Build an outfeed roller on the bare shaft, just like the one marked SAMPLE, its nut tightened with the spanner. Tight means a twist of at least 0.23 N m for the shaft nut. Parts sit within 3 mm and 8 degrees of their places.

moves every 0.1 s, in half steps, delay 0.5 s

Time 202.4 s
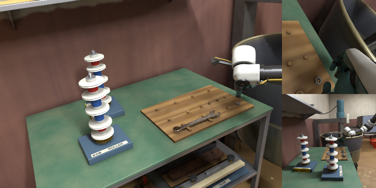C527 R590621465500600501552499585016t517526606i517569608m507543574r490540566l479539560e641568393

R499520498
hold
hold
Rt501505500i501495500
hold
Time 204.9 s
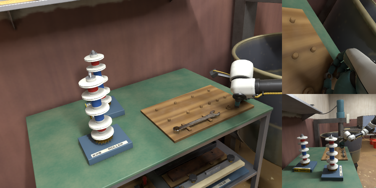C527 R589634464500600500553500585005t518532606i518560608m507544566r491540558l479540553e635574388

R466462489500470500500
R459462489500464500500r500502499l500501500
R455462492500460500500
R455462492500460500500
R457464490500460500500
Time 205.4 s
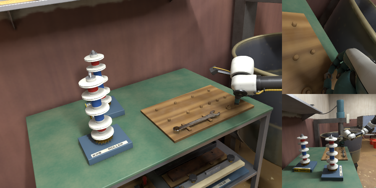C527 R587628464500600500546500589005t518532606i518560608m507544563r490541557l478541551e638572389

R456462489500460500500
R459462489500462500500
R459464489500464500500
R465472491500470500500
R475478494500478500500
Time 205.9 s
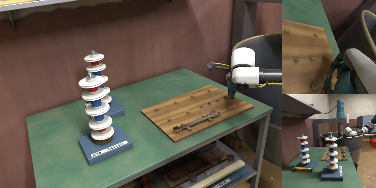C527 R577620462500600500516500599005t518532606i518560608m507545563r490543556l478542551e640570391

R485486497500486500500
R493492498
hold
hold
hold
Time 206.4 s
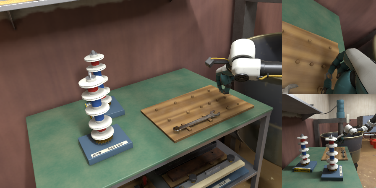C527 R569614460500600500491500600005t518532606i518560608m507545563r490543556l478542551e641568393

hold
hold
R497498500
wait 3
B500500501
B500497508
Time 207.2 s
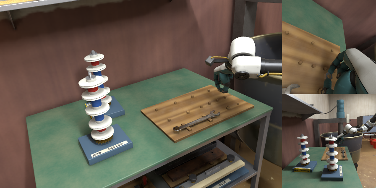C527 R568613460500600500486500599005t518532606i518560608m507545563r490543556l478542551e641567394

B501491522
B503485538
B505479552
B506475563
B506472571
B506471575
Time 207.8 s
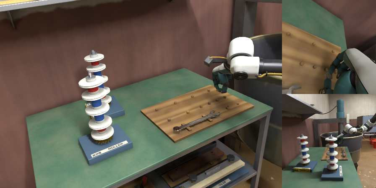C527 R564612460500600500484500599005t518532606i518560608m507545563r490543556l478542551e639567396

B506471575
B506473569
B506476562
B504481550
B503487536
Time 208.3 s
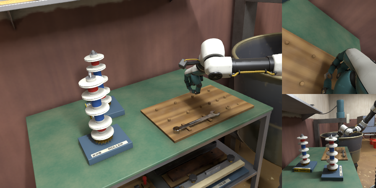C527 R537613463500600500465500594005t518532606i518560608m507545563r490543556l478542551e625567412

B501493520
hold
R502496496
hold
hold
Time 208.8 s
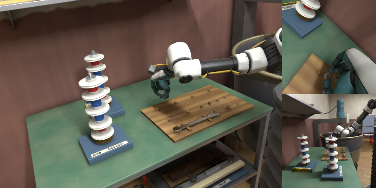C527 R505613458500600500444500583005t518532606i518560608m507545563r490543556l478542551e600568430

hold
hold
hold
Ri502491495
hold
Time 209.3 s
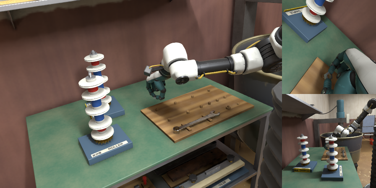C527 R503613457500600500443500582005t518532606i518560608m507545563r490543556l478542551e598568430

hold
R499496498
R494486495500492500500
R486472488500484500500
R477452480500474500500
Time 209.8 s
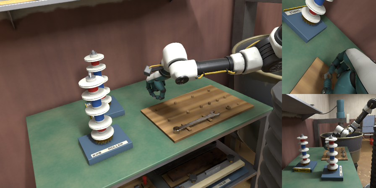C527 R503613457500600500443500582005t518532606i518560608m507545563r490543556l478542551e599568430

R469438473500466500500
R464428470500460500500
R464428470500458500500
R463426468500456500500
R463426468500456500500
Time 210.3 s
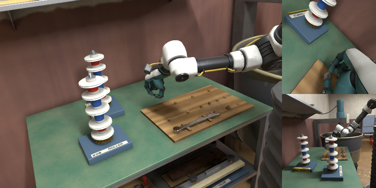C527 R502610456500600500438500579005t518532606i518560608m507545563r490543556l478542551e598566432

R461426467500456500500
R461430469498458501500
R461432469498456501500
R464436470500456500500
R463442468500456500500
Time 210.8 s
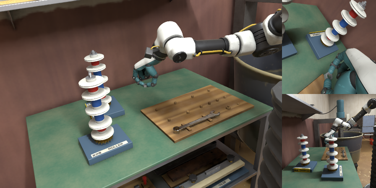C527 R493594449500600501416500554005t518532606i518560608m507545563r490543556l478542551e595558440

R463448468500458500500
R461452469498458501500
R463456468500458500500
R463460468500458500500
R463464468500456500500
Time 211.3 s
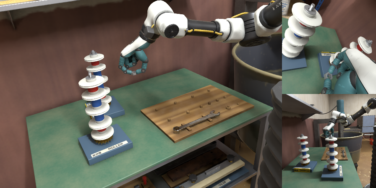C527 R484577442500600501401500516005t518532606i518560608m507545563r490543556l478542551e585550445

R463468468500456500500
R464472470500456500500
R465478469500458500500
R464482470500458500500
R464486467500458500500
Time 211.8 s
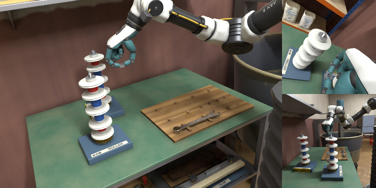C527 R474567435500600500402500481005t518532606i518560608m507545563r490543556l478542551e570554438

R464488467500456500500
R465490469500456500500
R467490470500458500500
R465490471501458502500
R467490470501458502500
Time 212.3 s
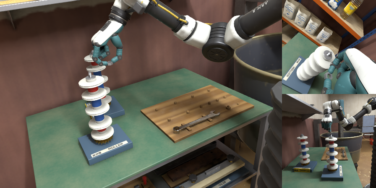C527 R465563428500600500415500448005t518532606i518560608m507545563r490543556l478542551e552553428

R468492472500462500500
R475494474500468500500
R484502482500478500500
R494510489501488502500
R499508496
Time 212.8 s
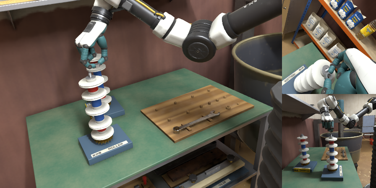C527 R456562421500600500439500421005t518532606i518560608m507545563r490543556l478542551e536546417

R502502496501498502500
hold
hold
hold
hold
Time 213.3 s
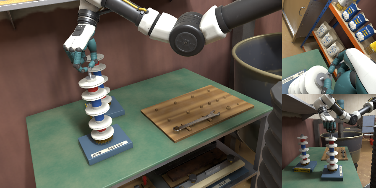C527 R452563418500600500453500412005t518532606i518560608m507545563r490543556l478542551e529540412

hold
R504496499
hold
R506494498
hold
R503496498t501506497
hold
R502498499
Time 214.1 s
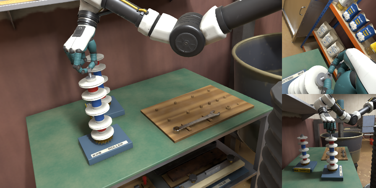C527 R452563418500600500453500411005t518532606i518560608m507545563r490543556l478542551e529541412

R502502499
R503504500
R503506500
R503504498
R503504498
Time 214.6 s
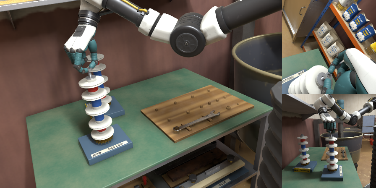C527 R452563418500600500453500412005t518532607i519560608m507545563r490543556l478542551e530541412

R503506498
R503506498
R503508498
R503508498
R503506498
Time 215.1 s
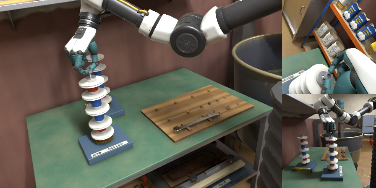C527 R452565418500600500453500411005t519532607i519560608m507545563r490543556l478542551e530541412

R503496498
hold
hold
hold
hold
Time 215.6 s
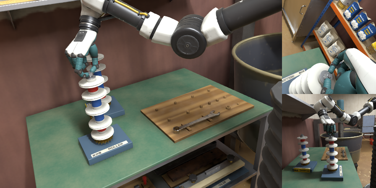C527 R452567418499600500453500411005t519532606i519560608m507545563r490543556l478542551e530542412

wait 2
R503496498500508500500
R504496499499518498500
R504496499500540500500
R506496501500558500500
R506496501500570500500t499505498
R506498501500572500500
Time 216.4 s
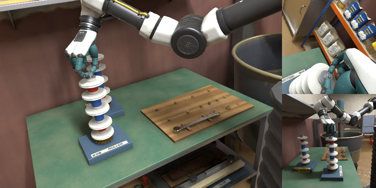C527 R452567418500600500453500412005t519532607i519560608m507545563r490543556l478542551e530542412

R507498499500574500500
R507498499502574499500
R507498499502574499500
R507498499502574499500
R507498499501574502500
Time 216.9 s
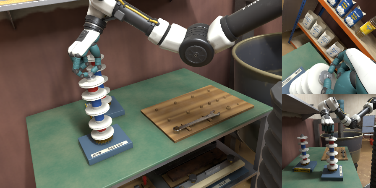C527 R452567418500600499422500437005t518532606i519560608m507545563r490543556l478542551e539553413

R509498498502574499500
R509498498502574499500
R508498497502574499500
R508498497502572499500t501505498
R509498495502572499500
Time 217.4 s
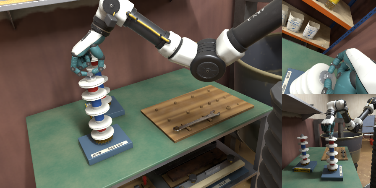C527 R453567419500600499400500493005t517532606i518560608m507545563r490543556l478542551e542561405

R509498495502574499500
R508498494502574499500
R508498494500572497500
R507498492500574497500
R507498492502574499500
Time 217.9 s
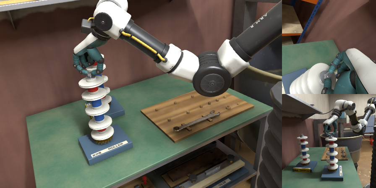C527 R453567419500600499414500551005t518533606i519560608m507545563r490543556l478542551e538563390

R505498494502570499500t500503498i501493496
R502498493502544499500t500501500i500498499
R501496494500510497500t500499500i500501500
R502498496499456498500t500497500i500503500
R502498499499410498500t500495500i500505500
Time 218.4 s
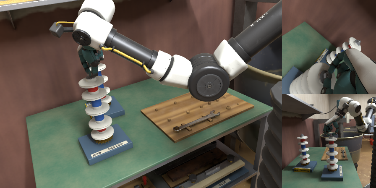C527 R454567418500600499459500591005t519533606i519560608m507545563r490543556l478542551e532558380

R500498500500382500500t499495500i499506499m500499505r500498504l501498503
R500494500501374502500t499498500m500498507r500499504l500499503
R500496500500374503500i499501499m500498508r500498507l501498505
R499496498498374501500i500499500m500500506r500500504l500499503
R499496498497374500500m500501505r500500504l500500502
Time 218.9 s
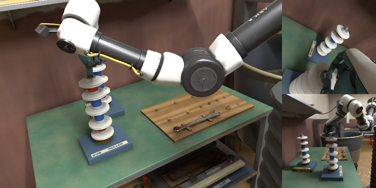C527 R454567418501600499467501594008t519531606i518563608m507545563r490543556l478542551e532559381

R499494498497374500500r500500502l500500502
R499494498498374501500r500500502
R498494497497376502500
R499494496496384501500r500499501l500500501
R500494497497392500500r500499501l500500501
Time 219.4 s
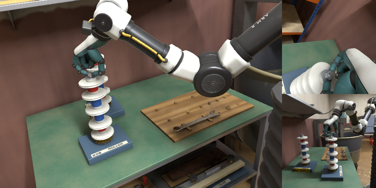C527 R454567418501600501402501520013t518527606i517567608m507543572r490541563l478540556e541563401

R500494497498418501500t499505500i500495500r500499501l501499502
R502494496498456501500
Rt500504500
R506494498500502500500t500499499i500500499
R503496498500524500500t501501498i501498498m500500499r500500499l500500499
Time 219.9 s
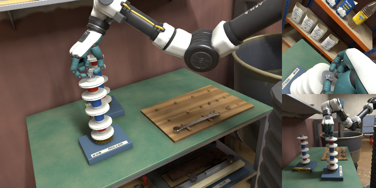C527 R453567418501600500430501428013t518528606i518566608m507544574r490541565l478540558e534548413

R503496500502560499500t501504497i501495497m500500497r500500497l500500497
R503498500502590499500t501506498i501494498l501500497
R506496501500610500500t500506498i500494498m500500497r500500497
R506498498501620502500m500500497r500500497l501501497
R506498498501624502500i501494498m500500497
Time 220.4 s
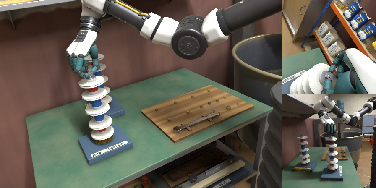C527 R453567418500600500452500412008t517530606i518563608m507544574r490540566l479539560e532544412

R506498498500626500500m500500497r500500497
R506498498500624500500i501493497m500500497r500500497l500500498
R508498497502626499500m500500497l500500498
R506500495503626498500m500500497r500501497l500500498
R506498495502626496500
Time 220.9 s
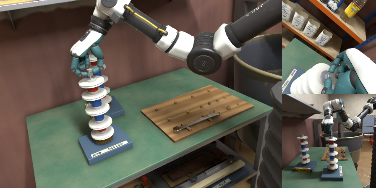C527 R453567418501600500403500474005t517533605i518561607m507544570r490540562l479539556e542560407

R506498495500626497500m500501498l500501499
R506498495502614499500m500501498r499501499
R506498495503574498500l500501499
R505498496503532498500r499502499l500501499
R505498496
